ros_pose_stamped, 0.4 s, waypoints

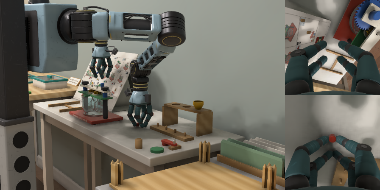R 380 -171 19, 0 0 -100, 100 -3 0, 12, tips 18 -14 131, 19 14 131, -19 7 131, -19 -7 131. L 459 166 174, 0 0 -100, -98 -20 0, 22, tips 19 19 131, 19 -19 131, -19 -19 131, -19 19 131. Base. Camera -755 -1329 430, 69 70 -18, 71 -70 0
right_pose: {position: {x: 0.3795, y: -0.1711, z: 0.0195}, orientation: {x: -0.718, y: -0.696, z: 0.000, w: 0.000}}
right_gripper: {position: 0.0122}
right_thumb: {thumb_x: 0.0185, thumb_y: -0.0141, thumb_z: 0.1311}
right_index: {index_x: 0.0186, index_y: 0.0144, index_z: 0.1314}
right_middle: {middle_x: -0.0186, middle_y: 0.0067, middle_z: 0.1314}
right_ring: {ring_x: -0.0186, ring_y: -0.0066, ring_z: 0.1314}
left_pose: {position: {x: 0.4591, y: 0.1659, z: 0.1737}, orientation: {x: -0.776, y: 0.631, z: 0.001, w: 0.002}}
left_gripper: {position: 0.0217}
left_thumb: {thumb_x: 0.0189, thumb_y: 0.0189, thumb_z: 0.1307}
left_index: {index_x: 0.0186, index_y: -0.0190, index_z: 0.1311}
left_middle: {middle_x: -0.0186, middle_y: -0.0190, middle_z: 0.1307}
left_ring: {ring_x: -0.0186, ring_y: 0.0188, ring_z: 0.1307}
base: {forward: 0.0000, left: 0.0000, turn_left: 0.000}

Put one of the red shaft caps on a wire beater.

right_pose: {position: {x: 0.3745, y: -0.1376, z: 0.0927}, orientation: {x: -0.730, y: -0.684, z: -0.001, w: 0.001}}
right_gripper: {position: 0.0000}
right_thumb: {thumb_x: 0.0185, thumb_y: -0.0100, thumb_z: 0.1291}
right_index: {index_x: 0.0186, index_y: 0.0071, index_z: 0.1282}
right_middle: {middle_x: -0.0186, middle_y: -0.0016, middle_z: 0.1282}
right_ring: {ring_x: -0.0186, ring_y: 0.0017, ring_z: 0.1282}
left_pose: {position: {x: 0.4588, y: 0.1656, z: 0.1740}, orientation: {x: -0.776, y: 0.631, z: 0.000, w: 0.002}}
left_gripper: {position: 0.0218}
left_index: {index_x: 0.0186, index_y: -0.0187, index_z: 0.1307}
left_middle: {middle_x: -0.0186, middle_y: -0.0194, middle_z: 0.1309}
left_ring: {ring_x: -0.0186, ring_y: 0.0191, ring_z: 0.1308}
base: {forward: 0.0001, left: -0.0001, turn_left: 0.000}
